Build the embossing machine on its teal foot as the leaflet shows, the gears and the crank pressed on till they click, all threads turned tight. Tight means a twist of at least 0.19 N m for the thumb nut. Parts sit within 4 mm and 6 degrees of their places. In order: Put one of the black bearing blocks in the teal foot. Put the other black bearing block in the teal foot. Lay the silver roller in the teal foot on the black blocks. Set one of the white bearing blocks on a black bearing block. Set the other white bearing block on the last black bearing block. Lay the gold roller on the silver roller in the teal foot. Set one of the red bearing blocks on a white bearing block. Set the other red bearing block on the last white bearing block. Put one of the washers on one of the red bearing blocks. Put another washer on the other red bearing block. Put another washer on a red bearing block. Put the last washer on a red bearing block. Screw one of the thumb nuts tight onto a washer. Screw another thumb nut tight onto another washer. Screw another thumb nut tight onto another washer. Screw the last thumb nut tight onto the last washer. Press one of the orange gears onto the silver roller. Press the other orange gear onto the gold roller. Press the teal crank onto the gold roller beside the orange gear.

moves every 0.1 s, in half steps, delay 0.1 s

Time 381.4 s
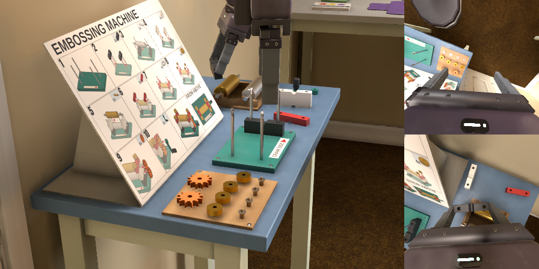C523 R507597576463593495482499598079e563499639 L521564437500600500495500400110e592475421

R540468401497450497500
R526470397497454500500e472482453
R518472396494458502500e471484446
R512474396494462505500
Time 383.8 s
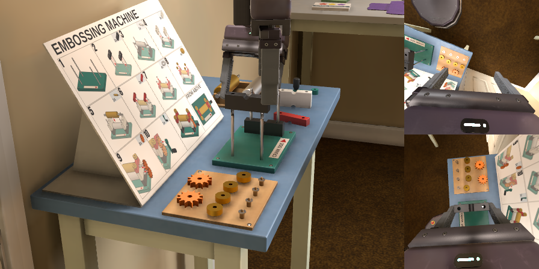C523 R518591498483588456406500535079e547500596 L521564437500600500494500400110e592474421

R501512504492500497500
R501514504
R501514504497500500500
hold
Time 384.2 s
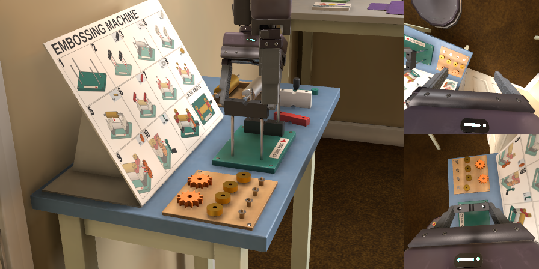C523 R518594499485587453406502535079e546503598 L521564437500600500494500400110e592474421

R501500504
hold
hold
R503514503504500502500
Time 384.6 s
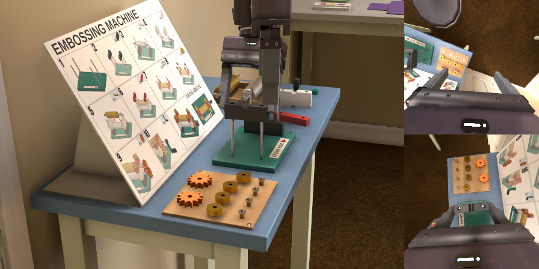C523 R518596499485587452406503534079e546504598 L521564437500600500495500400110e592474421

R503530500508500503500
R503550500507500502500
R503560500
R503558503
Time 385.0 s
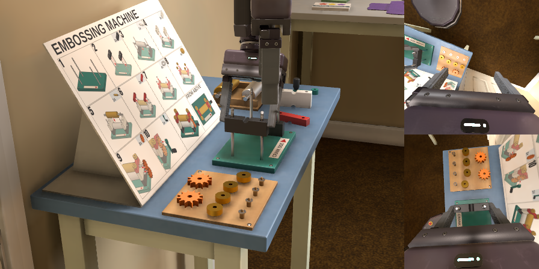C523 R518604498484589456406500534079e546507595 L521564437500600500494500400110e592474421

R503550503
R503536503
R504524502
R503510500
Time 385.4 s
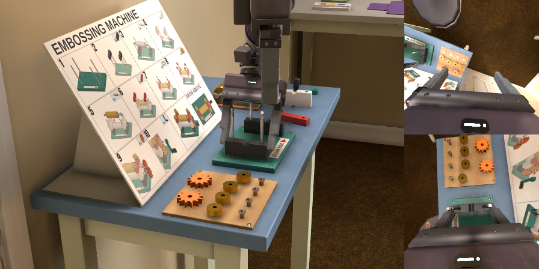C523 R518614498484588456406500534079e545514593 L521564437500600500494500400110e592474421

hold
R503500503
hold
R503500503501500502515
hold
R503500503500500500500
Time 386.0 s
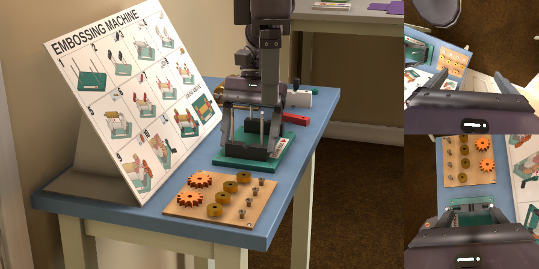C523 R518615498483588456406500534079e545515592 L521564437500600500494500400110e592474421

hold
R501500502
hold
hold
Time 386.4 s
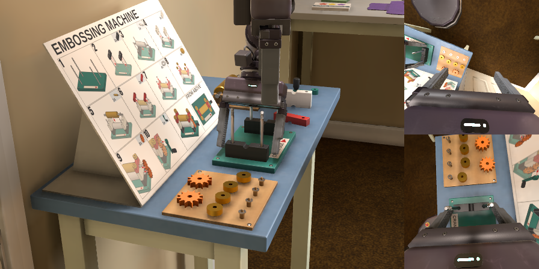C523 R518615498484588456406500534094e545515592 L521564437500600500494500400110e592474421

hold
hold
R503480503
R501460502
R501436502e502456506
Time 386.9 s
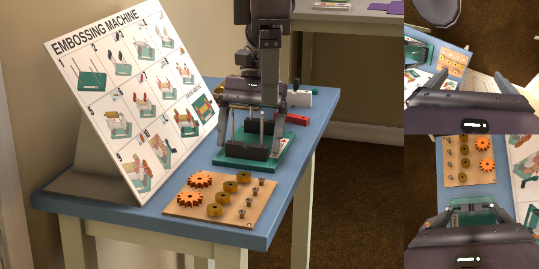C523 R518614498484588456406500534094e545514593 L521564437500600500494500400110e592474421

R504418502500500500460
R503406503500500500460
R502406509502500499460
R506434540506500498500
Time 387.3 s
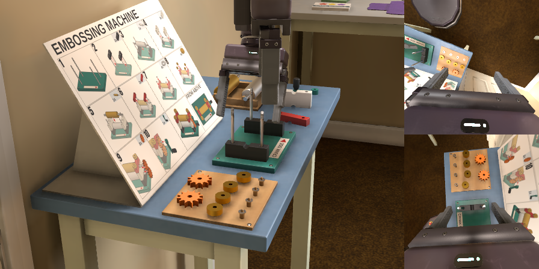C523 R518597499483588456406500534094e546503596 L521564437500600500494500400110e592475421

R509466574510500496461
R512494593514500495500
R513510603516500494500
R515516604516500494500
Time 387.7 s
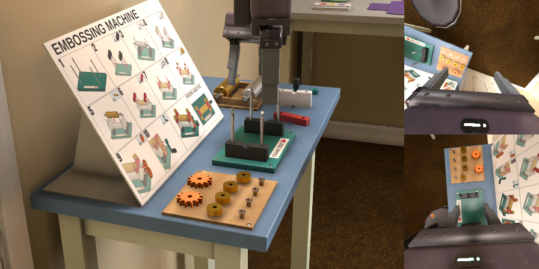C523 R520588512485592463406499535054e549495605 L521564437500600500494500400110e592475421

R515516604516500494500e517482546
R515516604516500494500
R513516603516500494500
R515518604516500494500
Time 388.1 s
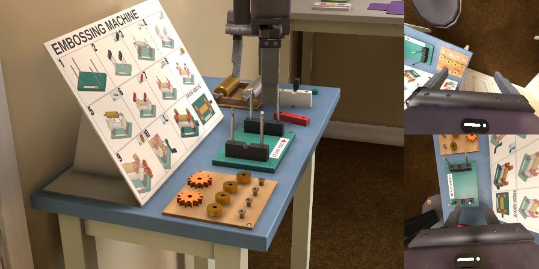C523 R522592535490596474406499535052e553491617 L521564437500600500494500400110e592474421

R513516606516502494500
R513516606516502494500
R515514604516500494500
R515514604516500494500
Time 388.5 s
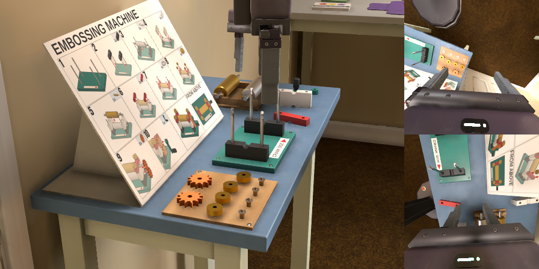C523 R525595558494599485406500535052e558490627 L521564437500600500494500400110e592475421

R515516602516500494500e520512538
R511522589514500495500e515524535
R509530574512500495500e508534527
R507534547507500496500e500532516
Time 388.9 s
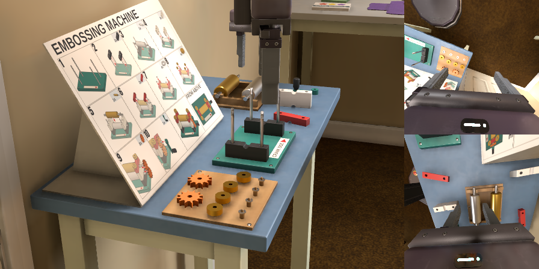C523 R528600580498600497406500535052e563492637 L521564437500600500494500400110e592475421

R504532520
R503518503
R503504500501500502500
hold
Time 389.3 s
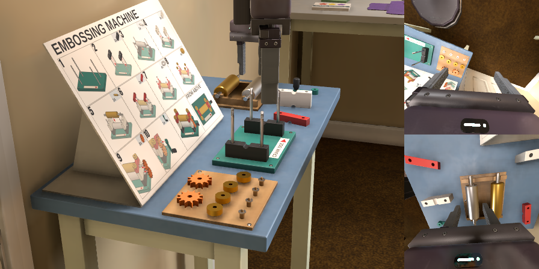C523 R528606586500600500406500535052e563497639 L521564437500600500494500400110e592474421

R501498502
R500502503
R500512506
R501524507e495528504
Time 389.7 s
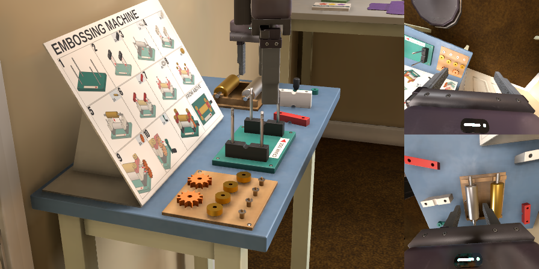C523 R528606586500600500406500535052e563497639 L521564437500600500494500400110e592474421

R501536507e494540505
R502542506
R500534503
R503524500
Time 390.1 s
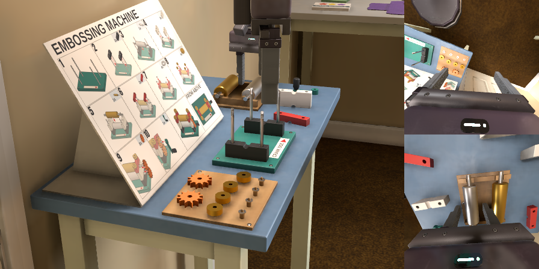C523 R528614587500600500406500535052e562504639 L521564437500600500494500400110e592474421

R503512500
hold
hold
R501498502500500500472
hold
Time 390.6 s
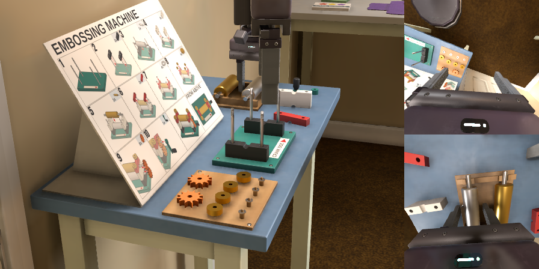C523 R528617587500600500406500535052e561506639 L521564437500600500494500400110e592474421

hold
hold
hold
hold
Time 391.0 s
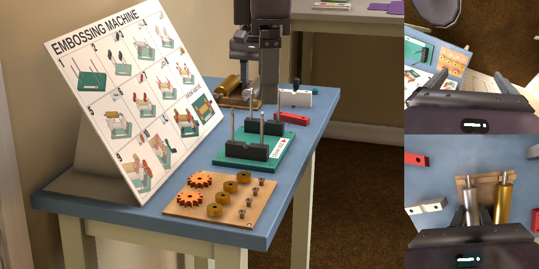C523 R528617587500600500406500535033e561505639 L521564437500600500494500400110e592474421

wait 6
R501484502
R501464502
R500438497
R501418492
